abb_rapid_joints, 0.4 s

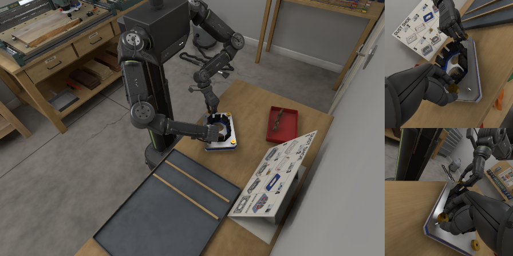R joints 54 42 -80 79 105 -70 -96, 445 -167 917, 0 0 -100, -52 86 0, 15, tips 13 23 104, 20 53 106, 5 49 105, -8 36 47, -19 35 43. L joints 48 28 -102 119 4 -79 86, 347 -2 920, 1 0 -100, -95 32 -1, 15, tips 14 -25 104, 20 -54 106, 5 -50 105, -9 -36 47, -18 -35 43. Torso joints 884. Base. Camera 831 -752 1873, -40 48 -78, 80 59 -5
T_ROB_R: MoveAbsJ [53.8,41.6,-79.8,78.5,105.2,-70.4,-96.0], vmax, fine, tool0;
T_ROB_R: g_MoveTo 14.8;
T_ROB_R: Set_thumb [13.1,23.3,104.3];
T_ROB_R: Set_index [20.5,52.7,105.9];
T_ROB_R: Set_middle [5.0,48.8,105.0];
T_ROB_R: Set_ring [-8.3,36.5,46.8];
T_ROB_R: Set_little [-18.5,35.4,42.9];
T_ROB_L: MoveAbsJ [48.0,27.7,-101.7,119.3,4.2,-79.1,85.7], vmax, fine, tool0;
T_ROB_L: g_MoveTo 14.9;
T_ROB_L: Set_thumb [13.6,-24.9,104.4];
T_ROB_L: Set_index [20.2,-54.5,105.8];
T_ROB_L: Set_middle [5.0,-50.5,104.6];
T_ROB_L: Set_ring [-9.0,-35.8,47.1];
T_ROB_L: Set_little [-18.3,-35.3,42.9];
Set_torso [883.6];
Set_base [0.0,0.0,0.0];

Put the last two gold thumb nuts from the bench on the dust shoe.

T_ROB_R: MoveAbsJ [53.6,40.8,-79.7,77.0,105.1,-70.4,-96.7], vmax, fine, tool0;
T_ROB_R: g_MoveTo 0.0;
T_ROB_R: Set_thumb [16.1,42.4,98.2];
T_ROB_R: Set_index [18.1,41.1,102.4];
T_ROB_R: Set_middle [4.9,43.6,102.8];
T_ROB_R: Set_ring [-8.3,36.6,46.8];
T_ROB_R: Set_little [-18.3,35.4,43.0];
T_ROB_L: MoveAbsJ [47.2,26.7,-102.2,118.4,3.7,-79.0,85.7], vmax, fine, tool0;
T_ROB_L: g_MoveTo 0.0;
T_ROB_L: Set_thumb [16.0,-44.1,97.7];
T_ROB_L: Set_index [18.8,-42.6,102.5];
T_ROB_L: Set_middle [5.2,-45.2,101.9];
T_ROB_L: Set_ring [-9.0,-35.9,47.0];
T_ROB_L: Set_little [-18.1,-35.3,43.0];
Set_base [-0.1,0.0,0.0];
